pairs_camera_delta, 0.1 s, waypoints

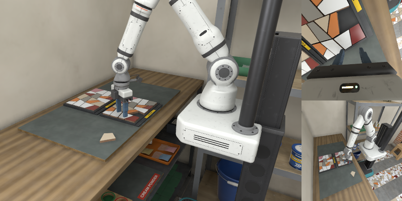R -131 52 1130, -3 91 42, 59 35 -73, 47. Base. Camera 573, 4 -91 -40

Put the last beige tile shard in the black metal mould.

position x=-24 y=+31 z=-71 rotation rx=+0.1 ry=-22.7 rz=-10.1 grip=+19 | base forward=+1 left=+0 turn_left=+0.0
